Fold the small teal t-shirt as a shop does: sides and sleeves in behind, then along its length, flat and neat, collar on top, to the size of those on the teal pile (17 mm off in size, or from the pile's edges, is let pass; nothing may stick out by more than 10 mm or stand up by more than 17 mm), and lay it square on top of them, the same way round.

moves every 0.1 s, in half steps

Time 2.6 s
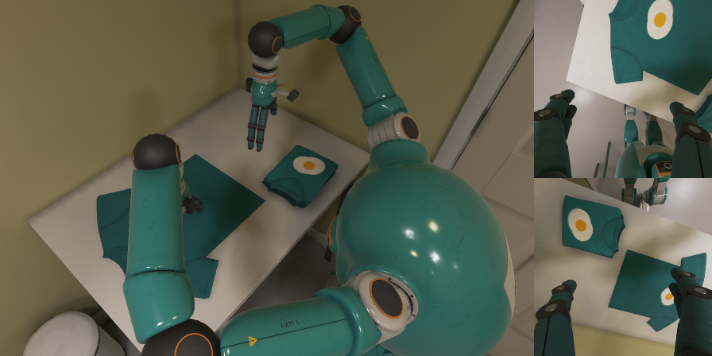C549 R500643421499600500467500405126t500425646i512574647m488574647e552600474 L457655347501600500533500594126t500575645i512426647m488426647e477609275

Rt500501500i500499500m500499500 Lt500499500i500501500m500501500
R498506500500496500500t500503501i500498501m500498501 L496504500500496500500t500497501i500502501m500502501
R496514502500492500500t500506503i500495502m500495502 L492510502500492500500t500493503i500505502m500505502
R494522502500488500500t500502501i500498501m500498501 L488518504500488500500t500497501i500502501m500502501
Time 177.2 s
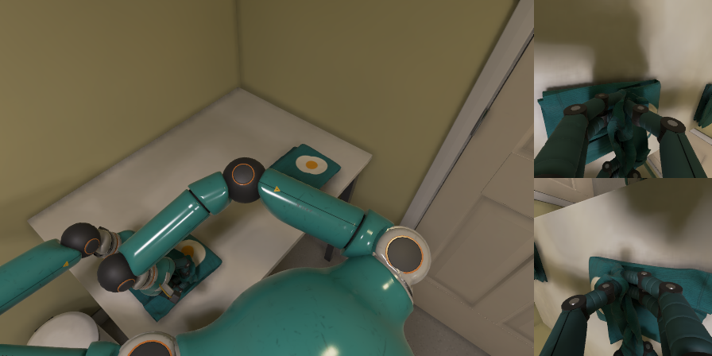C549 R449702343531588536444547432000t500493643i512508644m488510645e491629363 L424703363530588537556453568000t500508642i512492645m488491644e378628276

R490516488504500498500 L490516488504500496500
R492512490504500498500 L492514490
R496508494
hold
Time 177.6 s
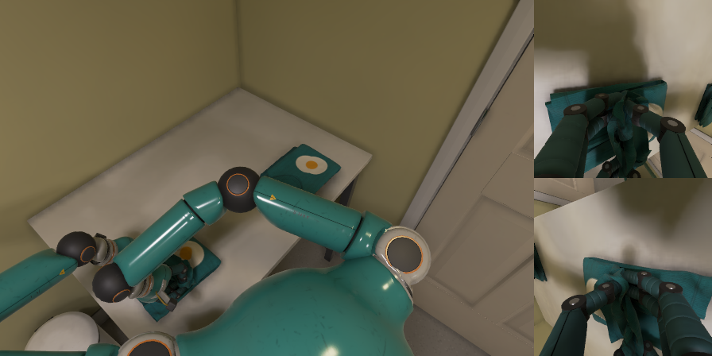C549 R447705341532587539444550434000t500493643i512508644m488510645e488632359 L423706360531587538555450567000t500508642i512492645m488491644e378629273

R500500502
hold
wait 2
R496500496498500502500 L496502496498502502500
R494502492496500502500 L494502492496502502500
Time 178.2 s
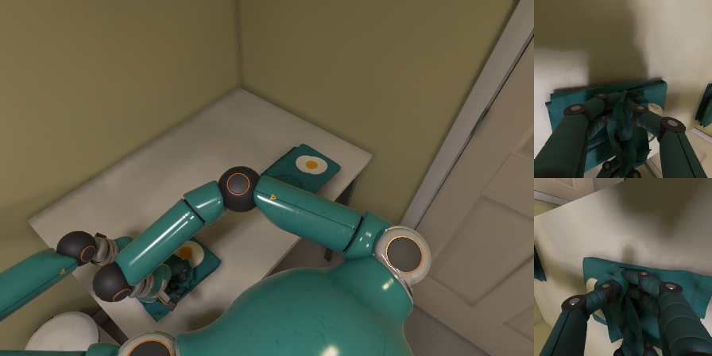C549 R447705341531587538444549433000t500493643i512508644m488510645e488632359 L422706360531587538556451567000t500508642i512492645m488491644e378629273

R492502490494500504500 L492502490496500504500
R492502490494500504500 L492502490494498504500
R494502492496500504500t500512494i500490496m500489496 L494500494494500504500t500488495i500510496m500509497
R498502496496500504500t500499500i500501500m500499500 L496500498496500504500t500501500i500499500m500499501
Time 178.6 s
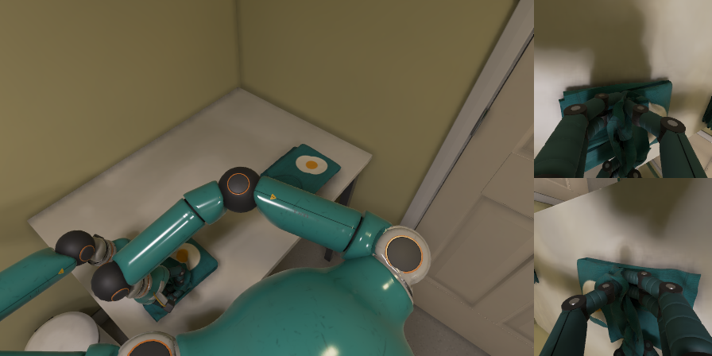C549 R445705339529589535443545431000t500493643i512508645m488510645e488633360 L421706358529589534557455569000t500508643i512492645m488491644e378629272

R498500498494500504500t500491503i500508502m500506502 L498500498496500504500t500508502i500492501m500493502
R498498498492500504500t500489503i500509502m500507502 L498500496494500504500t500510503i500491502m500492502
R498498496492500506500t500487502i500511501m500510501 L496500496492500506500t500513503i500489502m500490502
R496500496494500506500t500493501i500505501m500505500 L496500496492500506500t500510502i500494501m500494501
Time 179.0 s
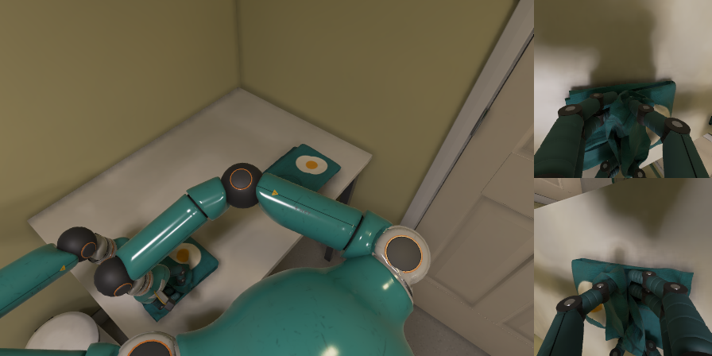C549 R445705339526592531442540429014t500484645i512515646m488515647e490632363 L420706358526591531558459570014t500516645i512485646m488485646e378628274

R496498496492500506500t500494500i500506500m500506500 L498498496492500508500t500507500i500494500m500494500
R496498494490500508500e510492518 L496498494490500508500t500502500i500497500m500497500
R496498494490500510500t500494500i500507500m500507500 L496498494490500508500t500504500i500494500m500494500e502490516
R496496494490500508500t500497500i500504500m500504500 L494496496490500508500t500502500i500496500m500496500
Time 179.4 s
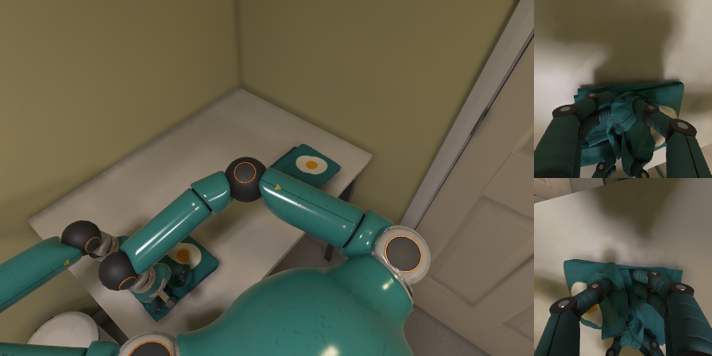C549 R443705337520595524439531427029t500476646i512522647m488522647e491631366 L419706356520595524561469573029t500524646i512478647m488478647e378627277

R496494494490500508500t500494500i500507500m500507500 L494492496490500508500t500506500i500493500m500493500
R494490494492500506500t500497500i500503500m500503500 L496490494492500506500t500502500i500497500m500497500
R494488496492500506500t500493500i500507500m500507500 L496488494494500506500t500507500i500493500m500493500
R496488494492500506500t500497500i500503500m500503500 L496488494492500506500t500503500i500497500m500497500
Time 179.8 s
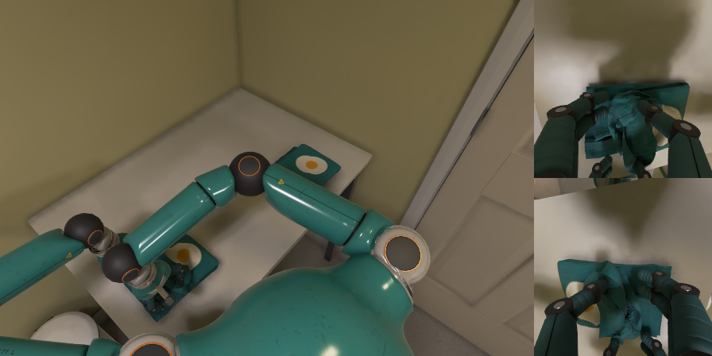C549 R442703336515597518438523425040t500471646i512528647m488528647e493631369 L418704355515597518562477575040t500529646i512472647m488472647e378626279

R496482494494500506500t500494500i500506500m500506500 L496482494492500506500t500506500i500494500m500494500
R494476494494500506500t500497500i500503500m500503500 L496476494492500506500t500503500i500497500m500497500
R494474492492500504500t500495500i500505500m500505500 L494474492492500506500t500505500i500495500m500495500
R496472494492500506500 L494472492492500506500i500497500m500497500
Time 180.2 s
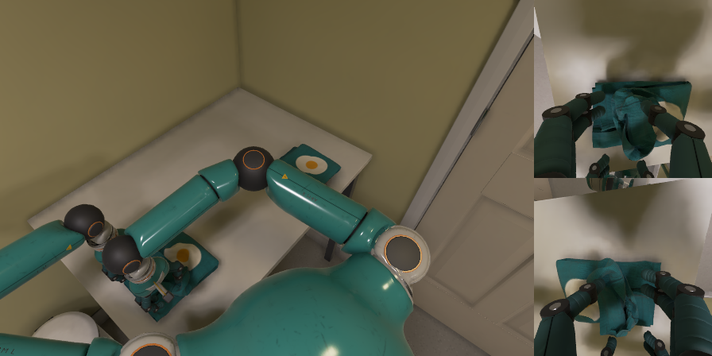C549 R441698334510599512437516424050t500466646i512533647m488533647e495629371 L417699353510599512563484576050t500534646i512467647m488467647e379625280

R498460498490500510500t500495500i500505500m500505500 L498460496490500510500t500505500i500495500m500495500
R500452500486500512500e524480528 L500454500486500512500
R502468502490500508500e516484518 L500468502490500508500
R500490502496500502500e506494506
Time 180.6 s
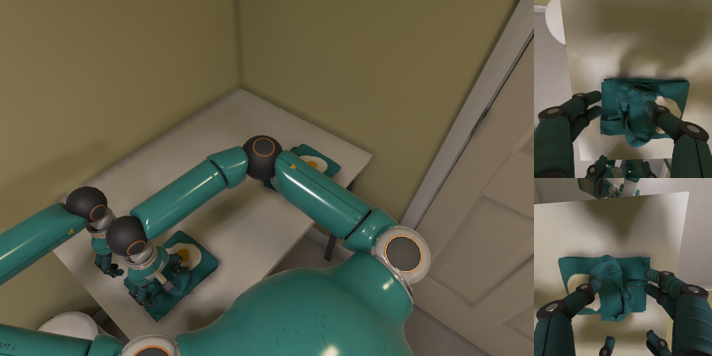C549 R441690334503600505436506423059t500461646i512537647m488537647e499625376 L416691353504600504564494577059t500539646i512463647m488463647e380622284

hold
L500500500
hold
hold
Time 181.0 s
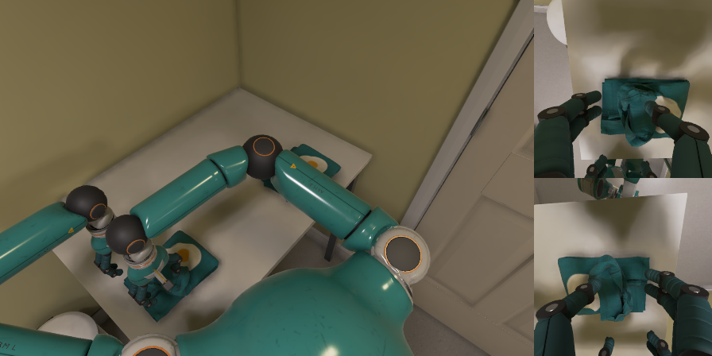C549 R440690334503600504436505423060t500461646i512538647m488538647e499625376 L416691353504600504564494577059t500539646i512462647m488462647e380622284

hold
R502500500t500501500i500499500m500499500 Lt500499500i500501500m500501500
R508500508t500503500i500498500m500498500 L508502508498500502500
R514500516498500502500t500507499i500495499m500495499 L516502516
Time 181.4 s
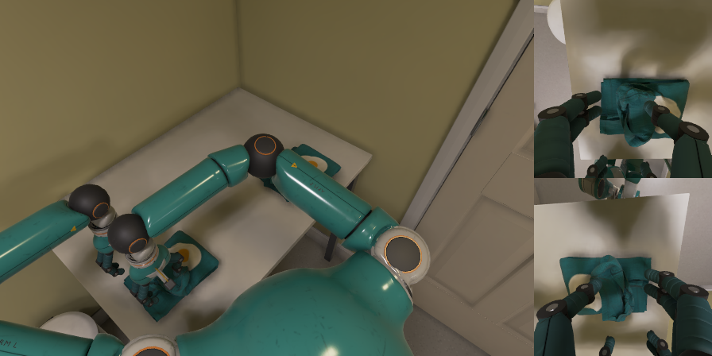C549 R441690334503600504436505423058t500462646i512537647m488537647e500625377 L417691353503600504564495577059t500538646i512463647m488463647e380622286

R518502522496500504500t500502500i500498500m500498500 L520500522498500502500t500495499i500504499m500503499
R520502524496500502500t500507499i500494499m500494499 L524500524496500502500t500496500i500504500m500504500
R522502526496500502500t500502500i500499500m500499500 L526502526496500502500t500495499i500504499m500504499e513492550
R524502526496500502500t500507499i500495500m500495500 L526502528496500504500t500489498i500509499m500509499e515488550
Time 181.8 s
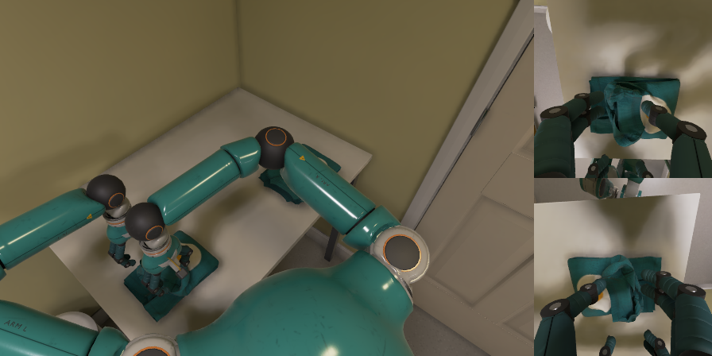C549 R446690340501600501436501423047t500468645i512532646m488533646e505626383 L422692359501600501564499577050t500534645i512467646m488467646e382621295

R526504528496500504500t500501500i500499500m500499500 L526502530496500504500t500498500i500501500m500501500
R526504530496500504500t500507499i500494500m500494500 L526504530496500504500t500493499i500506500m500506500
R526504530494500504500t500501501i500498501m500497501 L528504530496500504500t500500501i500502501m500502501
R526506530494500504500t500503500i500497500m500497500 L528504530494498504500t500496500i500503500m500503500
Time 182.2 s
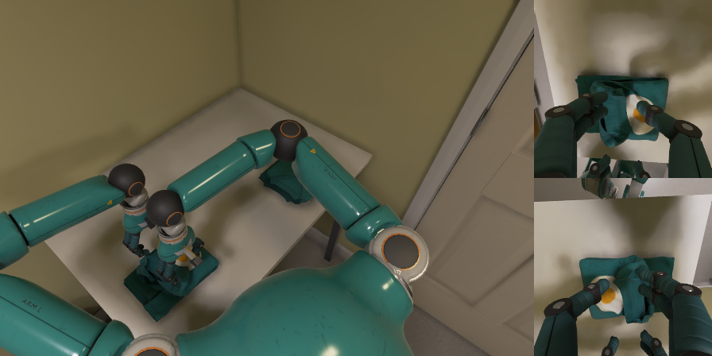C549 R452691347497600497436496423039t500473645i512529647m488528647e513628391 L428692366498600497564504577039t500528645i512472647m488472646e385620306

R528508534494500506500t500511497i500491498m500491498 L530506534492500506500t500488497i500509498m500509498
R528510536492500506500t500504500i500495500m500495500e550510535 L530510536492500506500t500496500i500505500m500505500
R530512536490500506500t500502501m500496500e556510535 L530514536492500508500t500498501
R530516536490500508500t500501502i500498501m500497501e556518533 L530516536492500508500t500499502i500503501m500502501
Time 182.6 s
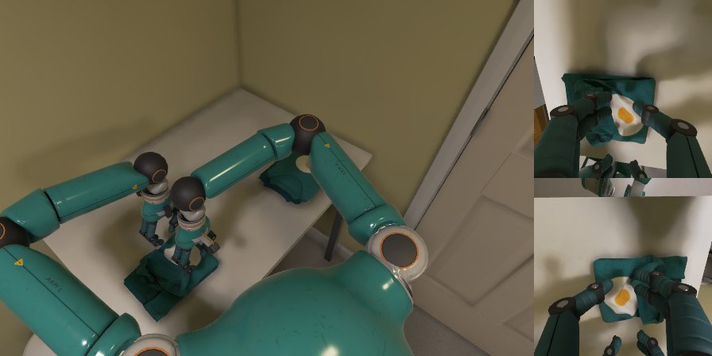C549 R458693354492599491437488423029t500477645i512524646m488523646e524630399 L435695373492599491563512576028t500522645i512477646m488477646e392620320

R526518532490500508500i500496500m500496500 L526516532492500508500i500504501m500504501
R522518526492500506500t500504500i500495500m500496500 L520518526492500508500t500496500i500505500m500504500
R514518516492500506500t500503500i500496500m500495500 L514518516492500506500t500497500i500504500m500505500
R508520508494500504500t500501500i500499500m500499500 L508520508494500504500t500495499i500504499m500504499
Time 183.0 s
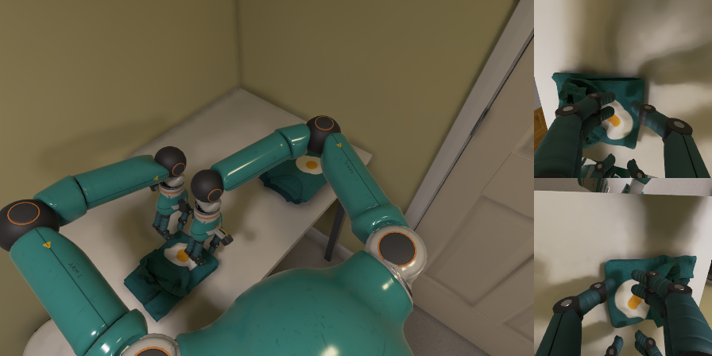C549 R462697359488598485438481424021t500481645i512519646m488519646e535635405 L439698378488598485562520576021t500519645i512482647m488481647e399623330

R502520504496500502500t500506498i500496499m500496499 L502520504t500491497i500507498m500506498
R500522500t500501500i500497500m500498500 L500522502t500499500i500501500m500501500e506502508
R498522500t500503499i500498499 L498524500500500500500t500498499i500503499m500503499e502504504
R498524498t500506499i500496499m500495499 L498524498t500504502i500498501m500499501
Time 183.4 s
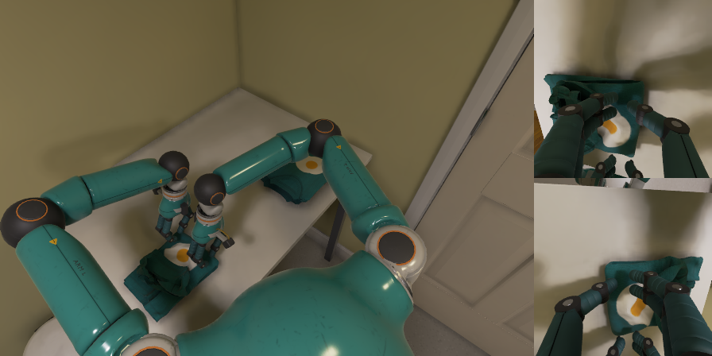C549 R462701359487598483438478425016t500484645i512516646m488516646e536638405 L439703378487598484562521575012t500514644i512485646m488484646e401624333

R498526498t500500501i500499500m500499500 L498524496
R498522498t500503499i500497500m500497499 L498520498t500502501m500498501
R498522496t500496501i500501501m500502501 L498522498t500501500m500500501
R498520496t500497501 L498522496
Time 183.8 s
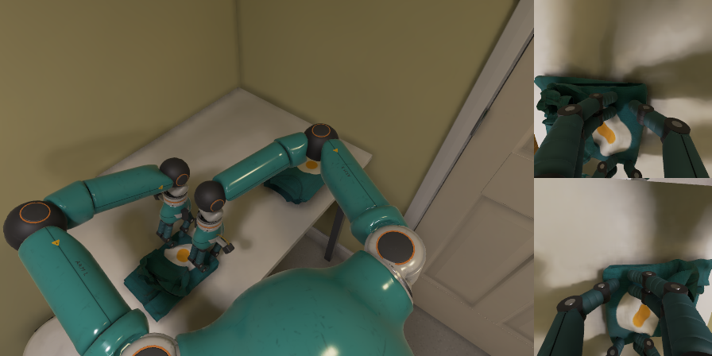C549 R461707358487598483438479425012t500486644i512515646m488514646e535642405 L439709377487598484562521575015t500516645i512484646m488484647e400627333

R498518496 L496520496m500501500
R496516496 L496516496
R498510498 L498510498
Rt500498501 Lt500501501
R500504500
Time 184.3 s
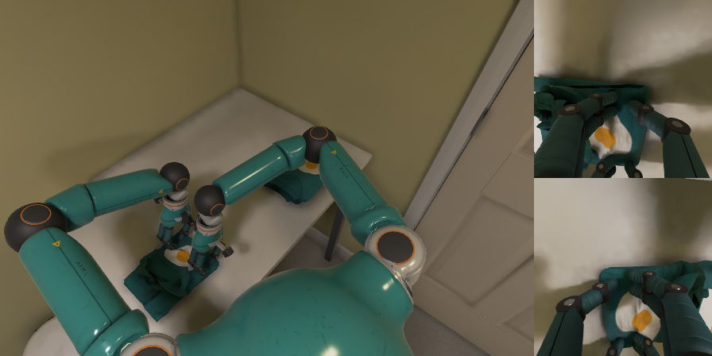C549 R461710358487598483438479425014t500484645i512515646m488515647e534644405 L438711377487598484562521575015t500516645i512484646m488484647e399628333

hold
Lt500502501
Rt500495501i500502500m500502500 Lt500504501i500498500m500498500
R500502498502500500500 L498504496500500500500t500505501
R498502496504500498500t500494501 L496504496502500498500
R496504496504500496500t500492501i500504500m500504500 L496504494504500496500t500508501i500496500m500497500
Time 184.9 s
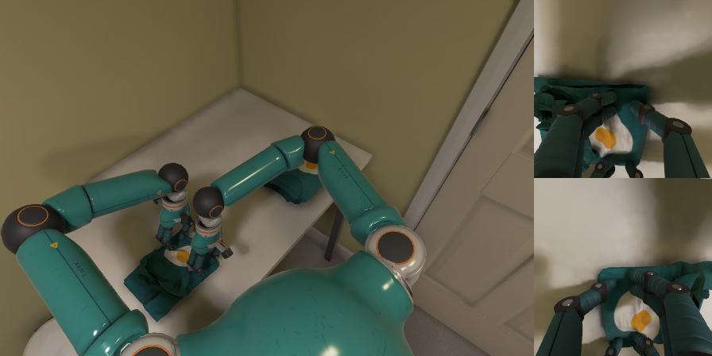C549 R461710357487598485438481424018t500482645i512517646m488517646e533643404 L438711377488598486563519576018t500518645i512483646m488483647e399628332

R496504496504500496500i500502500m500502500 L494504494504500496500t500507501m500498500
R496502496504500496500t500490501i500505500m500505500 L494504494504500496500t500510501i500493500m500495500
R496502496504500496500i500503500m500503500 L496504494t500508501m500497500
R496504498504500496500t500489501i500506500m500506500 L496504496502500498500t500511501i500492501m500494500
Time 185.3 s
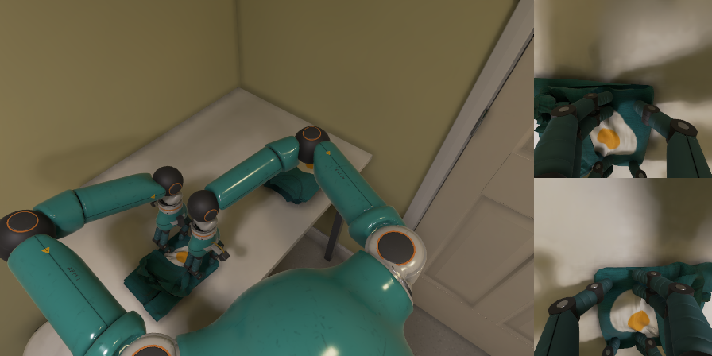C549 R460710356490599489437485424028t500476645i512521646m488520646e529642403 L437711375490599488563515576029t500524645i512477646m488479646e396628329

R498504498i500503500m500504500 L496504496502500498500i500495501m500496500
R498502496502500498500t500489501i500505501m500506501 L496504496502500498500t500511501i500494500m500494500
R496502498502500498500t500490501 L496504496502500498500t500510501i500496500m500496500
R496504498502500498500t500489500i500506500m500506500 L496504496502500498500t500512501i500494500m500495500
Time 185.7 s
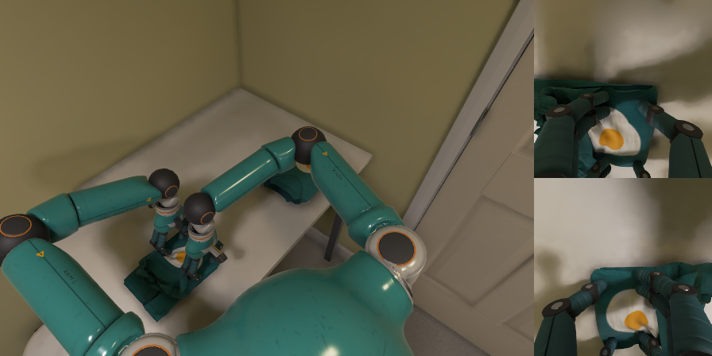C549 R459710355492599490437487423040t500468645i512525647m488526647e527641402 L436711374492599491563512577040t500530645i512472646m488474646e394628327

R498504498502500498500i500504500m500504500 L496504496502500498500i500495500m500496500
R498502498502500498500t500490500i500506500m500506500 L496504496t500512500i500493500m500493500
R498502498502500498500i500506500m500507500 L496504496500500498500t500511500i500493500m500493500
R496502498t500492500i500507500m500508499 L498504498502500498500t500512500i500492500m500491500
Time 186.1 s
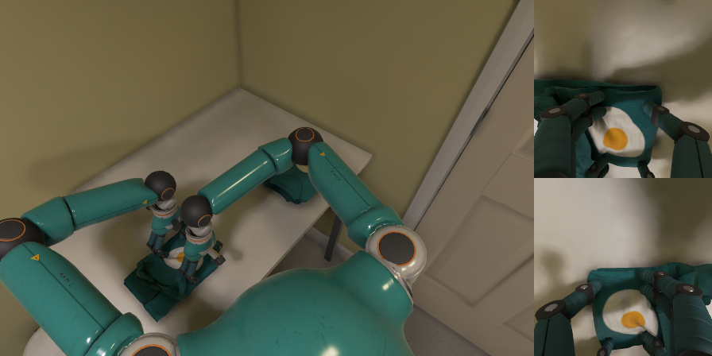C549 R458710354493599492437489423053t500462645i512531646m488532647e525641401 L435711373494599492563510577053t500537645i512466646m488468646e393628325

R496502496502502498500t500493500i500508500m500509499 L498504498t500511500i500492500m500491500
R498502496t500493500i500505500m500509499 L496502496t500509500i500493500m500491500
R496502496t500493500i500506500m500509500 L496502496500500500500t500510500m500496500
R496502496i500504500m500507500 L496502496t500500501i500500501
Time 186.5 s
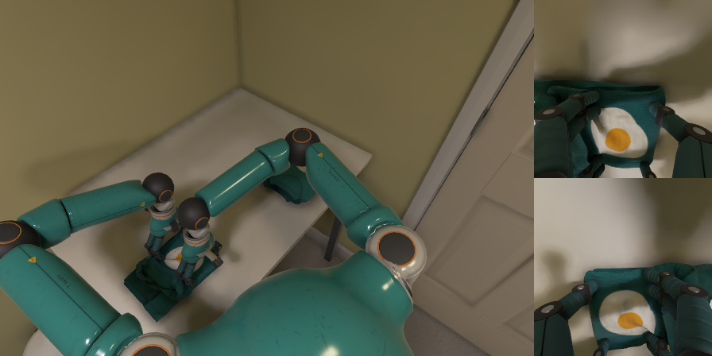C549 R457710353494600493436491424066t500456645i512537646m488541646e523641400 L435711372494600493563509577068t500545645i512459646m488461646e392628323

R496502496500500498500t500493501i500504501m500508501 L496502496502500498500i500502500m500501500
R496502498502500498500t500495501i500503500 L496502496t500497500i500502500
R496502498t500494501i500504500m500506501 L496504496t500499500i500499500m500498500
R498502496m500504500 L496504496t500501500i500496500m500495500
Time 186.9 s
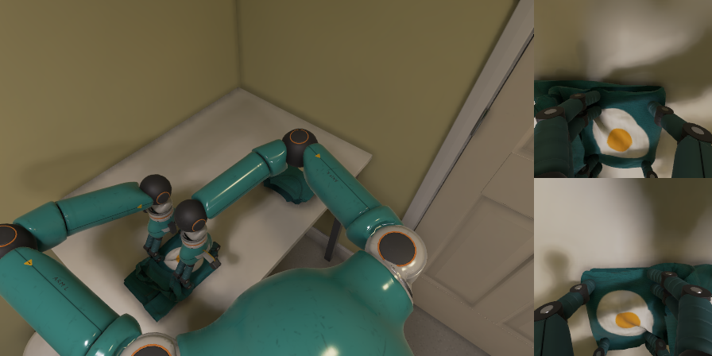C549 R457710353495600494436492424075t500452646i512541647m488547647e521640399 L434711372495600494563508577065t500543645i512461646m488462646e391628322

R498502496t500494500i500499500m500505500 L496502494500500500500t500500501i500497500m500496500
R496502496t500497500i500499500m500501500 L494502494t500504500i500493500m500492500
R496502496500500498500t500499500i500502500 L494502494500500498500t500501500i500495500m500495501
R496502496i500506500m500499500 L496504494t500506500i500490500m500490501
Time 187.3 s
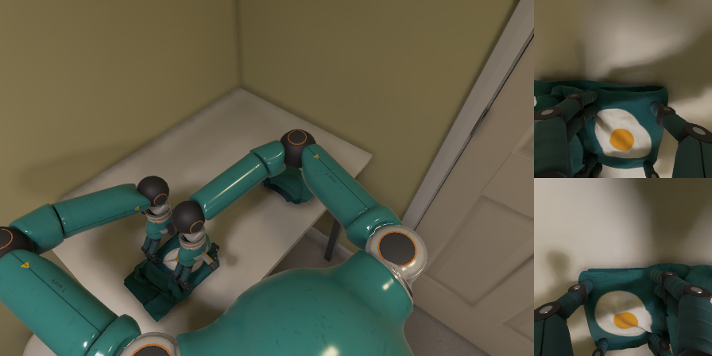C549 R456710352495600494436493423078t500450646i512541647m488549647e520640398 L433711371496600495563507577073t500546645i512456647m488457646e390628320

R496502496t500501500i500507500 L496502494t500503500i500494500m500493500
R496502496500500500500t500498500i500508500m500502500 L494502494500500500500t500508500i500490500m500489500
R496502494t500500499i500504500m500501500 Lt500505500i500494500
R496502494502500500500t500496500i500506500m500506500 L496502494t500509499i500490499m500489499
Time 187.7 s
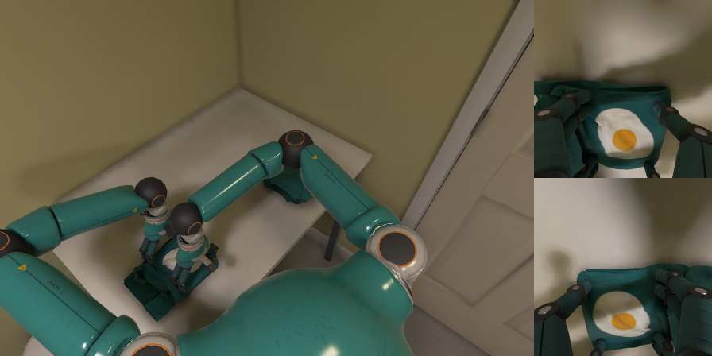C549 R455710351496600495436493423083t500448645i512548647m488549647e519640397 L433711370496600495564506577085t500551646i512449647m488449647e389628319

R496502496t500499500i500502500m500504500 L496502494500500500500t500507499i500493499m500492499
R496500496t500494500i500506500m500509500 L494502494t500510499i500489499m500491499
R496500496t500498500i500501500m500505500 Li500491499m500495499
R496502494t500492499i500507500m500510499 L496502496500500500500t500511499i500487499m500493499
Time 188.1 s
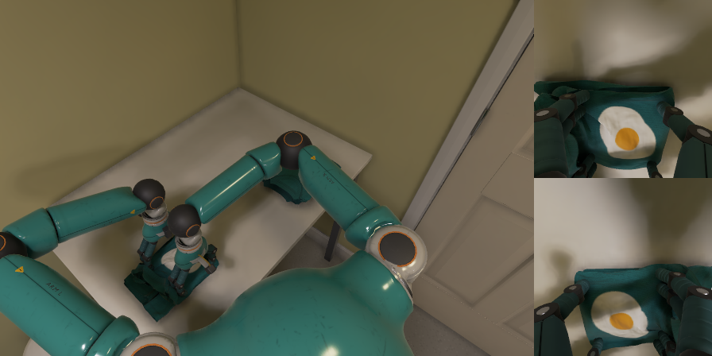C549 R455710350496600496436494423093t500444645i512552647m488555647e518640396 L432711369496600495564506577097t500556645i512446647m488439646e388628318

R496502496t500496500i500503500m500504499 L496502494t500509499m500497499
R496502496t500491499i500510499m500509499 L494502494t500513498i500483497m500495499
R496502496t500496500i500505500m500504500e490492492 L494502496500500500500t500511498i500484497m500499500
R496502496500500498500t500490499i500511499m500509499e490492492 L496502496t500514497i500479496m500500501
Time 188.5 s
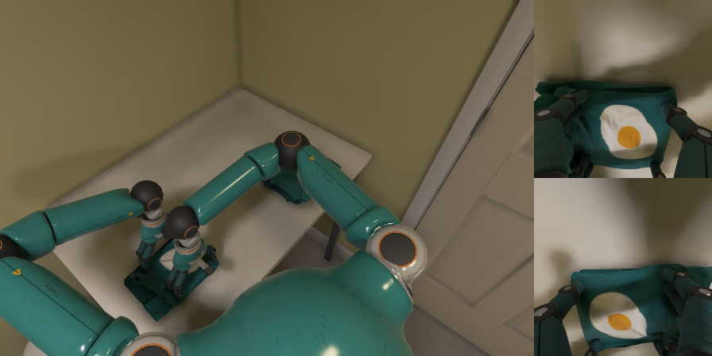C549 R454710349496600496436494423106t500438645i512559647m488562646e516640396 L431711368496600496564506577103t500560645i512446647m488435645e387628316

R496500496t500494499i500506499m500504499e492498494 L496502494500500500500t500511498i500480496m500504501
R496502496t500490499i500510499m500508499e494504496 L494504494t500515497i500474494m500500501
R496500496t500495500i500506499m500504500 L494502496t500511498i500477494m500502501
R496500496t500494500i500509499m500507500 L494502496500500500500t500515497i500470492m500496501
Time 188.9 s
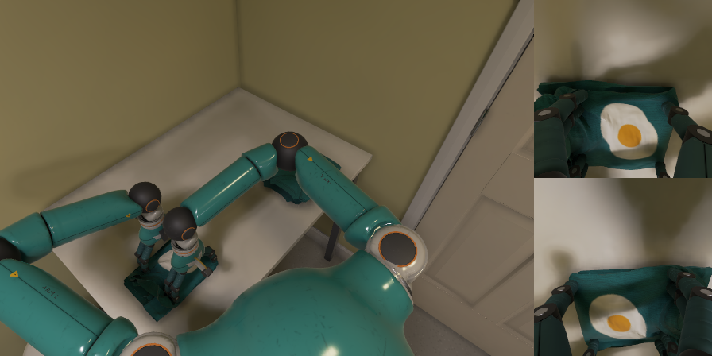C549 R453710348497600496436495423123t500428644i512568646m488569646e515639395 L430711367497600496564505577105t500562646i512443648m488437646e387628315

R496500496502500500500t500499500i500506499m500504500 L494502494t500512497i500472492m500500501
R496502496t500498500i500507499m500505500 L494502494t500516496i500465489m500493500
R496502496i500503500 L494502494t500514497i500468489m500498500
R496500496t500499501i500500501 L496504494t500517496i500463485m500492499
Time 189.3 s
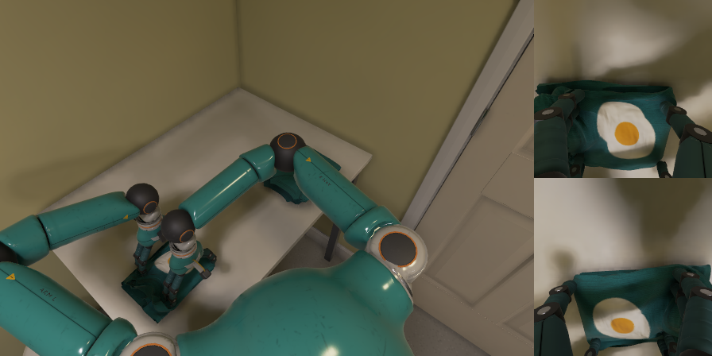C549 R452710347497600497436495423126t500426644i512575645m488574646e514639394 L429711366497600497564505577109t500561647i512439649m488431647e386628314

R496500496t500500501i500498501 L496504494500500500500t500516496i500467486m500499500
R496500496t500499501i500499501m500502500 L494504494t500517497i500461482m500495500
R496500496m500500501 L494504494t500517497
R496500496m500499501 Li500462481m500498500
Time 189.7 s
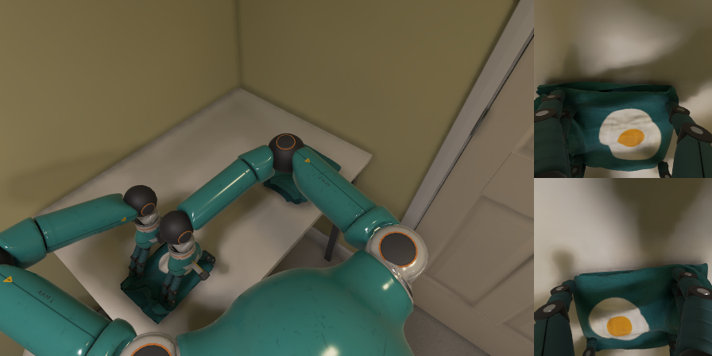C549 R452710346497600496436495423126t500425645i512574646m488576646e513639393 L428711365497600497564504577126t500573646i512408638m488426646e385628312

Rm500498501 Lt500510496i500493495
Lt500504498i500517510
Lt500501499i500523513
Lt500499501i500518509
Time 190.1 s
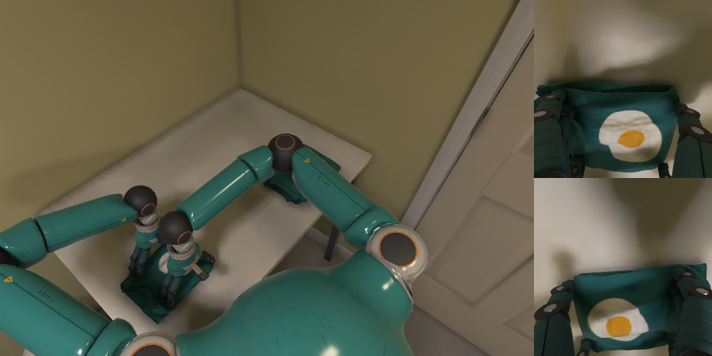C549 R451710346497600496436495423126t500425645i512574646m488575647e513639393 L429712365497600497564505577126t500578643i512419644m488426646e385628312

Lt500497502
Lt500497502
R500498500 L500498500
R502494502 L500492500t500498501
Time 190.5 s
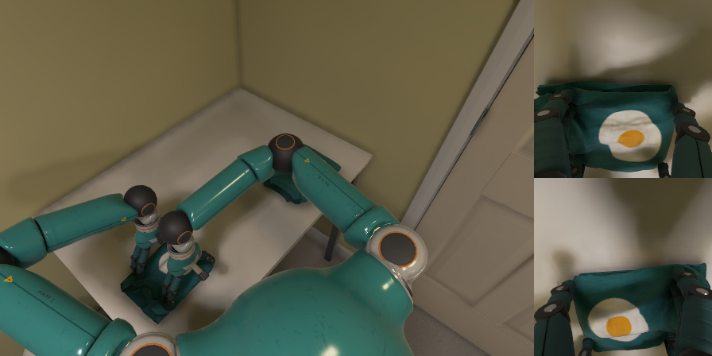C549 R451710346497600496436495423126t500425645i512574646m488575647e513639393 L429711365497600497564505577126t500576645i512425646m488426646e385628312

R502488502 L502488502
R500484502 L502484502
R500482502 L500482502e504488500
R502480502 L500480500e504484498
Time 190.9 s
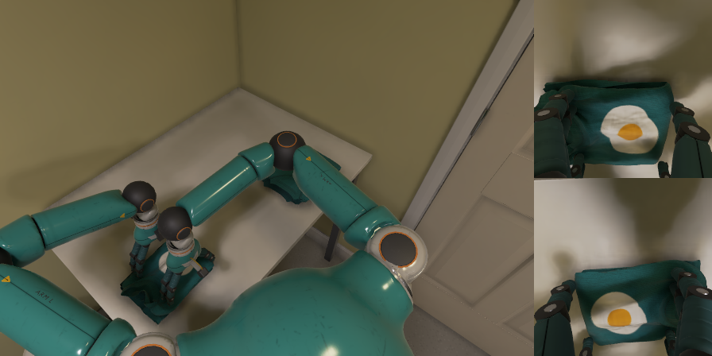C549 R451707347497600496436495423126t500425645i512574646m488574647e514638393 L429708366497600497564505577126t500575646i512426646m488426646e386626312

R502476500t500503501i500498501m500498501 L500476498t500498501i500502501m500502501
R498474496t500509503i500493502m500493502 L498472498t500492503i500507503m500507503
R494470494t500505500i500495500m500495500 L496470496t500496500i500506500m500505500
R494468492t500503499 L494468492
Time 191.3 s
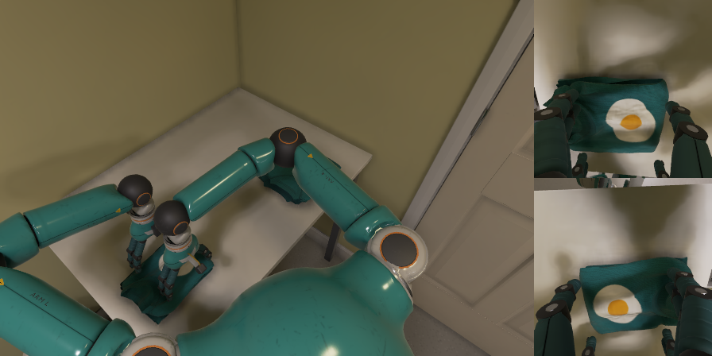C549 R451700346497600496436495423120t500431647i512568647m488569648e514634393 L428701365497600497564504577121t500569647i512432648m488432648e386623310

R494470492t500503499i500498499m500493499 L494470490t500494498i500507499m500507499
R492472490t500502499i500496499m500497499 L494474490t500495501i500502501m500503501
R492478490t500509500i500496500m500491500 L492478490t500500499i500501499m500501499
R492482492t500503500i500495500m500497500 L492482490t500499499i500503499m500503499
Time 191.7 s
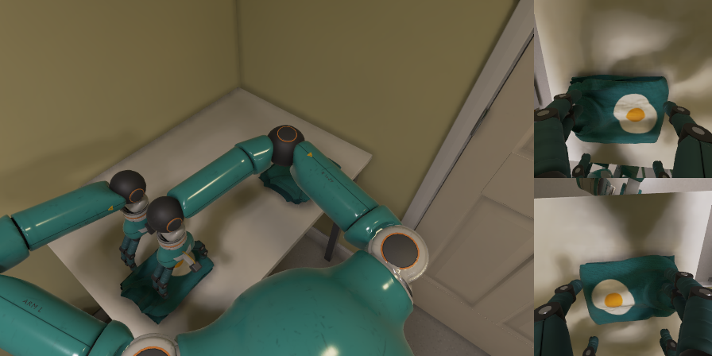C549 R449694344497600496436495423110t500437646i512564647m488562647e512631391 L427696363497600497564504577114t500567646i512435647m488435647e385621306

R490484490t500509500i500495500m500496500 L492486490t500491499i500510499m500509499
R490488490i500495500m500496500 L492488490t500492500i500501500m500501500
R492492490t500508500i500495500 L492490490t500492501i500506501m500505501
R494492490i500495500m500496500 L492492492t500499500i500505500m500505500
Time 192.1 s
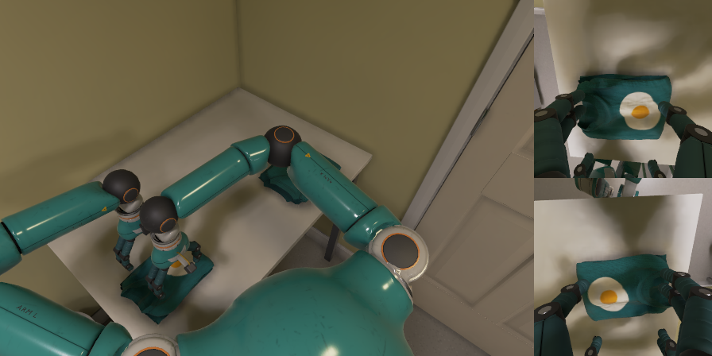C549 R448692342497600496436495423097t500444646i512558647m488558647e510630389 L425693361497600497564504577100t500558646i512441647m488441647e384620303

R494494492t500505500i500495500m500496500 L492494492498500500500t500493500i500509500m500510500
R492496492t500499500i500495500 L494498492t500499500i500502500m500502500
R494498494t500499500i500495500m500496500 L496500494t500502500i500501500m500501500
Rt500500499i500496500m500496499 L498500496t500500499i500503500m500503500
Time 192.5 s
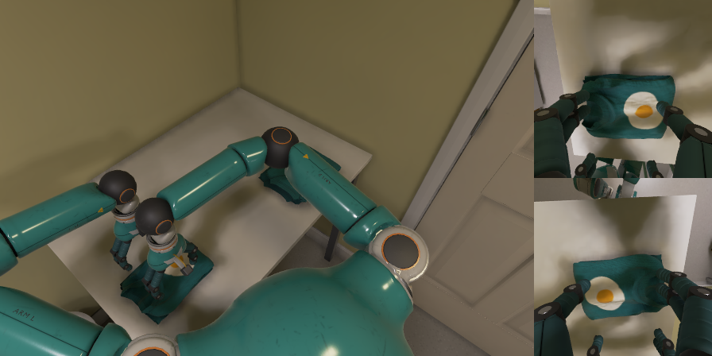C549 R446691340497600496436495423091t500445646i512553646m488554647e509630388 L424693359497600496564505577094t500557646i512446647m488446647e383620301

Rt500502499 Lt500497499m500503499
Rt500500499m500499500 Lt500495500
Rt500506501i500494501m500496501 Lt500493500i500505500m500504500
R500502500498500502500t500500501i500499500m500498500 Lt500499500i500502500m500502500
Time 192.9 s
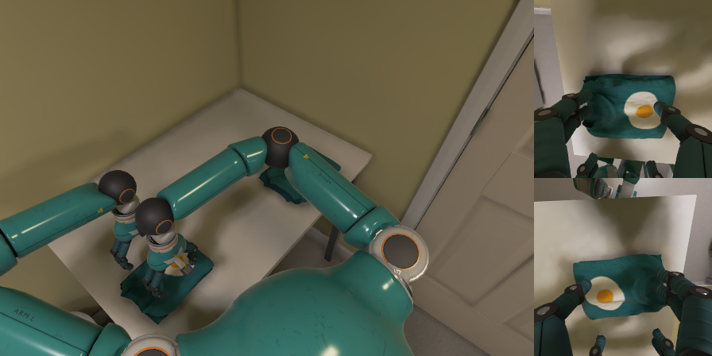C549 R446691340497600496436495423084t500449646i512549647m488550647e509630388 L424693359497600496564505577083t500551646i512451647m488450647e383620301

R500504500t500505500i500496500m500494500 L500502500500500502500t500501500i500501500
R500504502t500500499i500498500m500498500 L500504502t500494500i500506500m500507500
R500506500t500503500m500498500e500494500 L500506500498500502500t500499500i500502500m500503500
R500508500498500502500t500503500i500496500m500496500 L500508500t500496500i500505500m500505500
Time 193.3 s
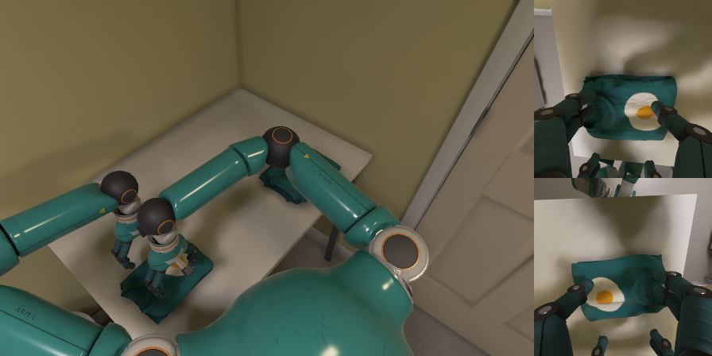C549 R446692340496600495436494423079t500451645i512547647m488547647e509630388 L424694359496600495564507577077t500549646i512454647m488455647e384620301

R500510500t500504500i500496500 L500510500t500497500
R500512502498500502500t500504500i500495500m500495500 L500512502498500502500i500505500m500505500
R500514500t500503500i500495500m500495500 L500516500t500497500i500505500e504500512
R500516500498500502500t500509500i500495500m500495500 L500516500498500502500t500491500i500505500m500505500e504498510
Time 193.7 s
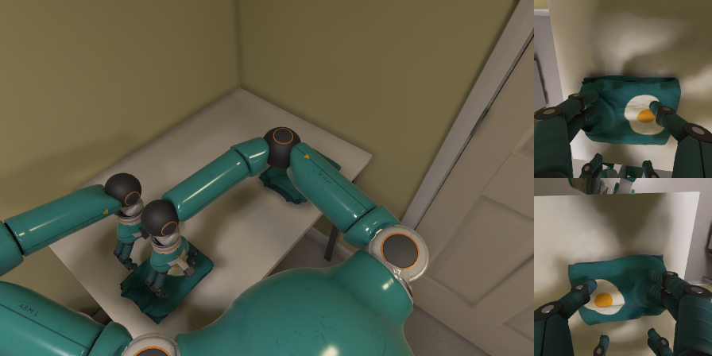C549 R446695341495600494436492423071t500455646i512542647m488542647e510631389 L423696359495600494564508577071t500546646i512458647m488458647e384621303

R500518500496500502500t500504500i500495500m500495500 L500518500498500502500i500505500m500505500
R500520502t500505500i500495500m500495500 L500520500498500502500t500490500i500505500m500505500
R500520502498500502500t500505500i500495500m500495500 L500518502498500502500t500495500i500505500m500505500
R500520500496500502500i500495500m500495500 L500520502496500502500t500495500i500505500m500505500
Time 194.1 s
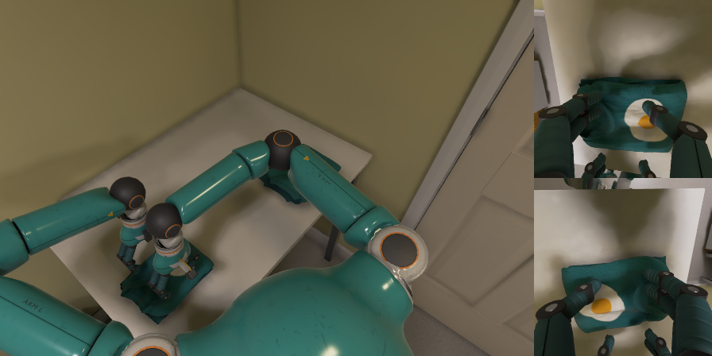C549 R446699340493599492436489424057t500462646i512536647m488536647e510634390 L423701359493599492564511576054t500535646i512464647m488464647e384622305

R502522500496500502500t500505500i500495500m500495500 L502522502496500502500i500505500m500505500
R500524500496500504500t500505500i500495500m500495500 L502524500496500502500t500493498i500505499m500505499
R500524500496500504500t500502500i500499500m500499500 L500526500496500504500t500497500i500503500m500502500
R502524502496500504500t500508499i500494499m500494499 L500526500t500497500i500502500m500502500
